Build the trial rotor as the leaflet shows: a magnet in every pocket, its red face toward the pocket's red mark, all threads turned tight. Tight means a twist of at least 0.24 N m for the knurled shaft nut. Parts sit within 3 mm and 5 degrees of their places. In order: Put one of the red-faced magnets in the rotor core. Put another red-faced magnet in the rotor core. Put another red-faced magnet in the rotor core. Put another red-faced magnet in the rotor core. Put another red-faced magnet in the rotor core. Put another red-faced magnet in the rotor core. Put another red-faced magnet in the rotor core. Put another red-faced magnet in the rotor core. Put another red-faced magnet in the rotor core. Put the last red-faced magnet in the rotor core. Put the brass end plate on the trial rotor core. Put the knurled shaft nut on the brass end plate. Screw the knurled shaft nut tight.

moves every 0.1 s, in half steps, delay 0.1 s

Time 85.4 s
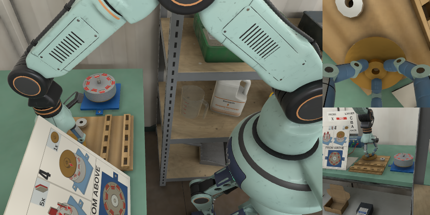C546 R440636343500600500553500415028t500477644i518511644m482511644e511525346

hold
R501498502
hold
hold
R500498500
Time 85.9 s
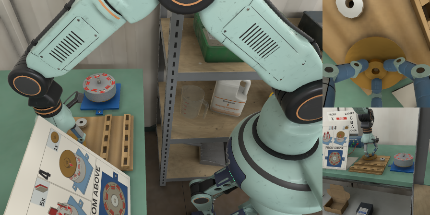C546 R440636344500600500553500415028t500477645i519511644m482511644e511525346

hold
R500494500
R500474500
R501450502m524484484
R502426512
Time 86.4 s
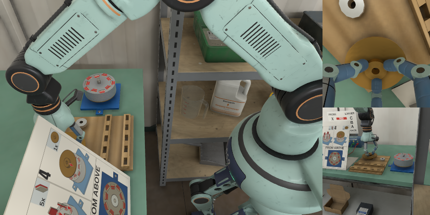C546 R440633344500600500553500415028t500477645i519511644m482511644e512524346

R506412528
R514426555
R518452579
R520474595
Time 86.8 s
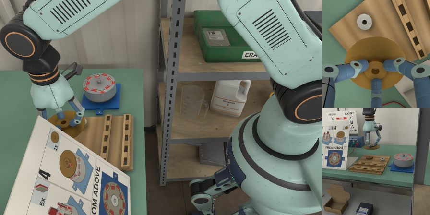C546 R442617352499600500553500415028t500477645i519511644m482511644e519516349

R521490599
R524496600
R524496602
R522496601
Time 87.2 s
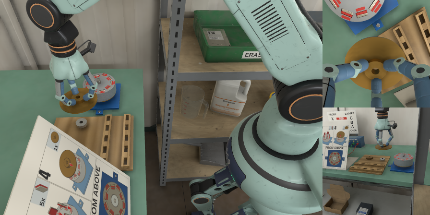C546 R447615374500600499553500415028t500477645i519511644m482511644e522514358

R521496599
R522498596
R522502590
R515510565
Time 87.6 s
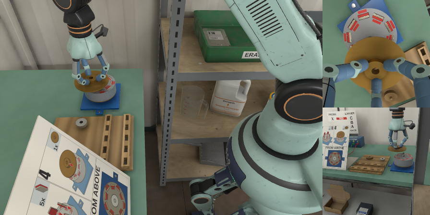C546 R451615396500600499553499415028t500477645i519511644m482511644e524514366

R509516542
R504510518
hold
R500498500
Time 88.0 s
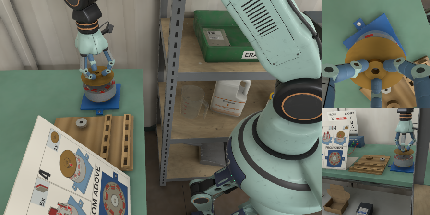C546 R453617404500600499553500415028t500477645i519511644m482511644e523516371

hold
hold
R499500498
R501504497
R502508499
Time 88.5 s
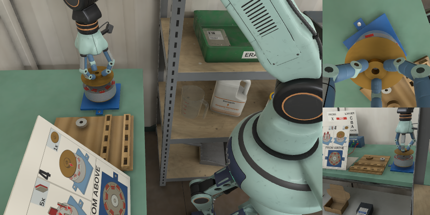C546 R453618403500600500553500415028t500477645i519511644m482511644e523516371

R500508500t500522489i475484484m523483485
R500506500
R500506500
R500508500
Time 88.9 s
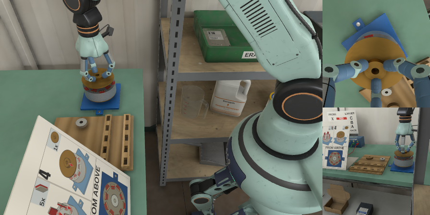C546 R453620403500600500553500415028t500477645i518511644m481510644e522516371

R500508500
R500506500t500522488i476484484m524484484
R500506500
R500508500
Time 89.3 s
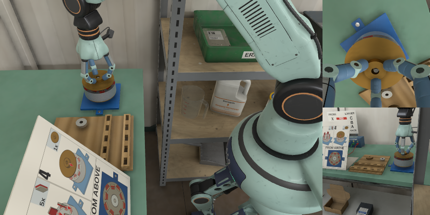C546 R453622403500600500553500415028t500477645i518511644m481510644e522517372

R500508500
R500508500
R500508500
hold
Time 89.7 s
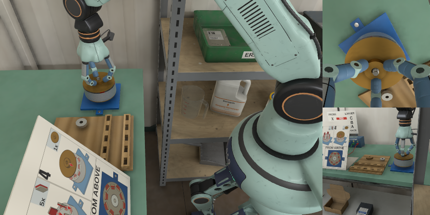C546 R453624403500600500553500415028t500477645i518511644m481510644e521518372

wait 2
R500500500t500511495i487491493m513491493
Rt500501500i499500500m501500500
Rt500498500i502501500m498501500
Rt500496500i503502500m497502500
hold
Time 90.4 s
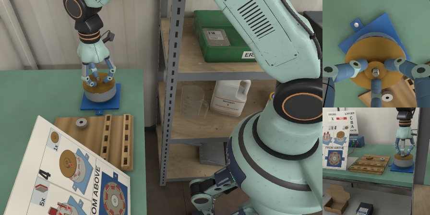C546 R453625403500600500553500415031t500476645i520512645m480512645e521518372

hold
Ri503501501m497501501
Rt500498501i504502501m496502501
Rt500497501i504502501m496502501
Rt500497501i504502501m497502501
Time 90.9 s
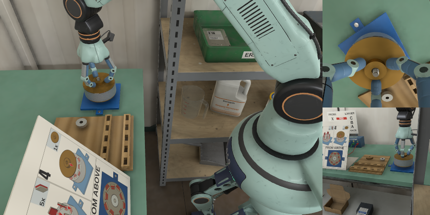C546 R453625403500600500553500415039t500472645i523514645m476513645e521518372

R500494500i503502501
R500482500t500498501
R496470484
R489462459500496500500
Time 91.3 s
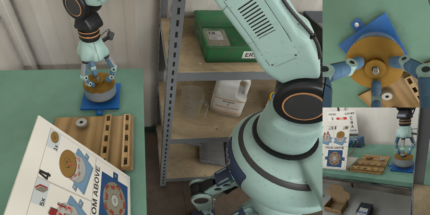C546 R453623403500600500553500415046t500469646i527516646m474515646e521518372

R481470430500490500500
R475490407500484500500m499501500
R472506395500478500500
R474514393500478500500
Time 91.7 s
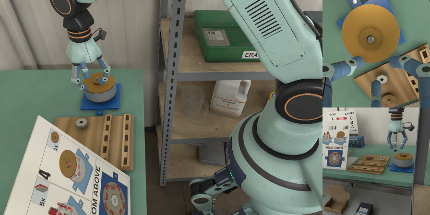C546 R449617389500600500558500419047t500469646i527516646m473515646e522515365

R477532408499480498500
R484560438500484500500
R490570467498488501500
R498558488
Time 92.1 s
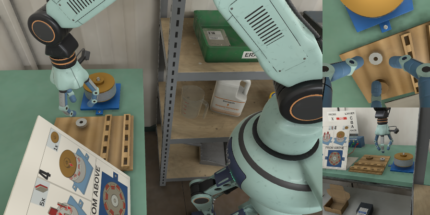C546 R445625370500600501570500429047t500469646i527516646m473516646e518518357

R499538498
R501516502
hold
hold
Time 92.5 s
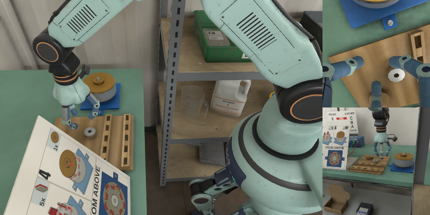C546 R444634369500600500572500430047t500469646i527516646m473516646e514522358

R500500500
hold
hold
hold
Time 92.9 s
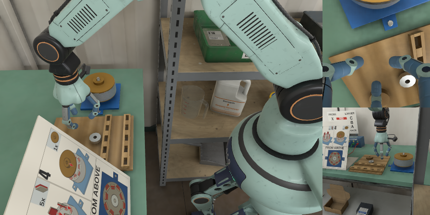C546 R444634369500600500572500430047t500469646i527516646m473516646e514522358

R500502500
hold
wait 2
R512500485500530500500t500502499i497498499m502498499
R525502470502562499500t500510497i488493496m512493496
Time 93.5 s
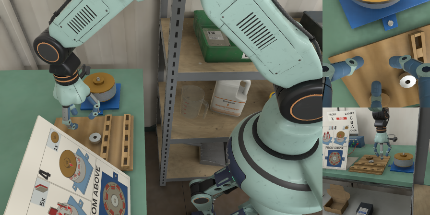C546 R444634369500600500572500430047t500469646i527516646m473516646e514522358

R530504466502580499500t500503499i496498499m504498499
R530504466500592500500t500511497i487492495m513493495
R530504466500598500500t500501501i499499501m501499501
R529502464500598500500t500507498i491495497m509495497
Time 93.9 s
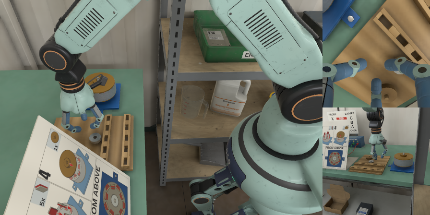C546 R450635362500600500523500403030t500476644i519511644m481511644e517518354

R528502466500584500500t500493503i508505504m492505504
R526504471499564498500
R515502484499536498500i509505503
R504500494499512498500m496502501
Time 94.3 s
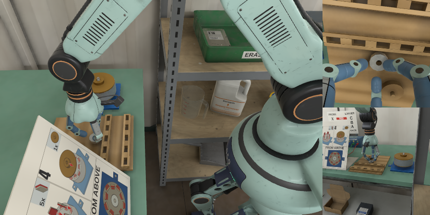C546 R456635355500600500462500408033t500474646i520512646m480512646e520515351

hold
hold
R499510503
R499520503
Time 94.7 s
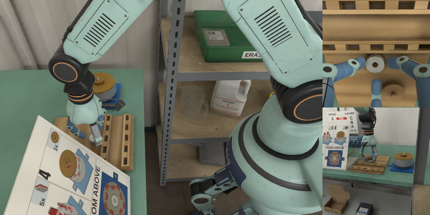C546 R457635354501600500457500410040t500472647i524514646m476514647e520515351

R498522501
R498516501
R500508500
R500502500501500502500
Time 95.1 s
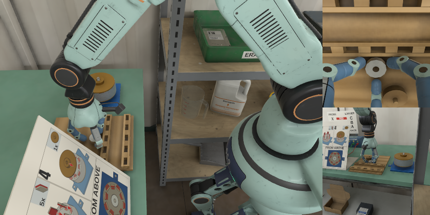C546 R456639354501600500457500410040t500472647i524514646m476514647e518517351

hold
hold
Rt500506500i496498500m504497500
hold
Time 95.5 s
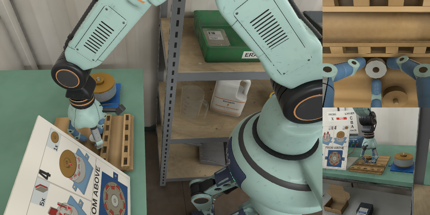C546 R456640354500600500457500410040t500472647i524514646m476514647e518517351

Rt500506500i496498500m504498500
Rt500501500i498499500
Rt500507496i492494496m508496496
Rt500512494i486491493m513492493
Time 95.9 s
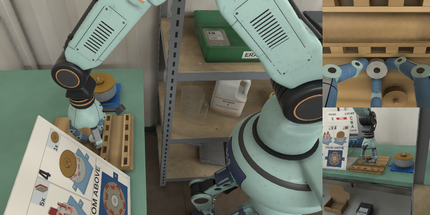C546 R456640354500600500457500410031t500477647i521513647m480512646e518517351

Ri487491494m511494495
Rt500512495i485490492m511493494
Rt500513495i484489492m513493494
hold
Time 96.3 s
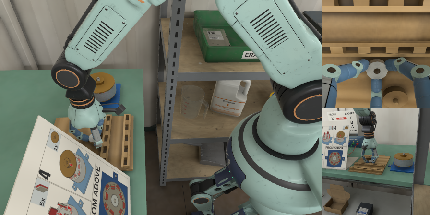C546 R456640354500600500457500410027t500479646i519513646m483510645e518517351

Ri485489492
R500496500
R500474500t500512495i486489493m511493495
R501446502500496500500
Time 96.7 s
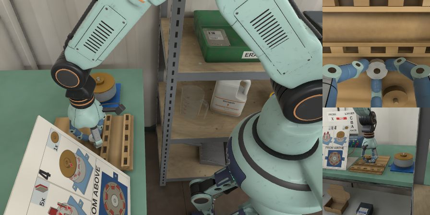C546 R456639354500600500457500410027t500479646i519512646m483510645e518517351

R499420509500476500500
R499408520500454500500
R496420546500438500500t500513494i484488491m513493493
R493444575499432498500t500514493i483487490m514492492
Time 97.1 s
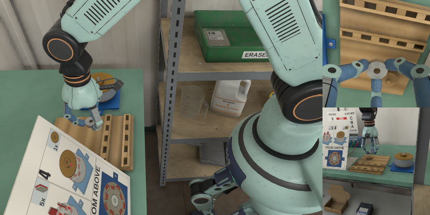C546 R456621358499600500480500402027t500479646i520512646m483510645e526510351

R493470592499430498500t500515493i482487489m515491492
R491488599500428500500
R492496601500428500500i481486489m515491492
R492498601500428500500t500516493
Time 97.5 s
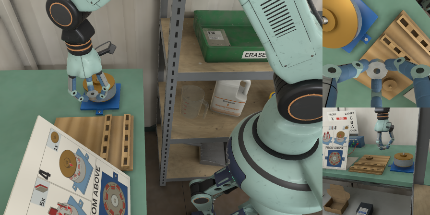C546 R454616378500600500533500405026t500479646i520512646m483510645e527509358

R492500601501432502500
R492504594501440502500
R494512572502464499500
R496518548502486499500
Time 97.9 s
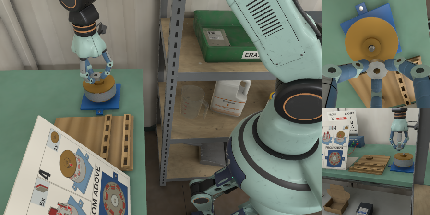C546 R453616399500600499572499430026t500479646i520512646m484510645e524514368

R499512522
R500504506501498502500
hold
hold
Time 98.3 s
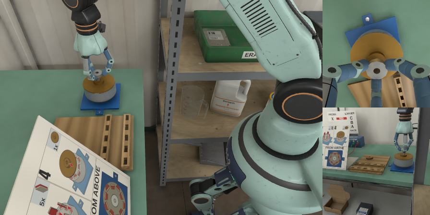C546 R453618403500600500574500433026t500479646i520512646m484510645e522516371

hold
R499502498
R501506497
R501508497
R500506500
